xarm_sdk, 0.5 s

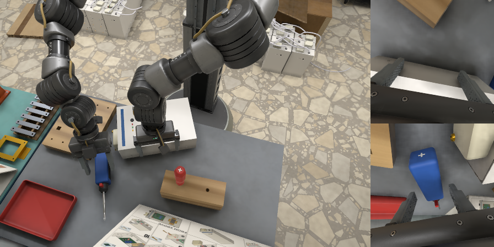R 702 -70 52, 39 26 -88, -57 82 0, 66. L 573 78 60, 9 6 -99, 54 -84 0, 109. Base. Camera 847 284 794, -47 -19 -86, -38 92 0
right.set_servo_cartesian([702.4, -69.9, 52.3, -179.8, 28.0, -145.4])
right.set_gripper_position(507)
left.set_servo_cartesian([572.9, 78.3, 59.7, -180.0, -6.2, 32.7])
left.set_gripper_position(843)
base.move(0.0, 0.0, 0.0)

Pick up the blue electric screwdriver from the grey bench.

right.set_servo_cartesian([718.9, -58.5, 19.3, -179.7, 28.0, -145.4])
left.set_servo_cartesian([572.9, 78.3, 59.6, -180.0, -6.1, 32.7])
base.move(0.1, 0.0, 0.0)
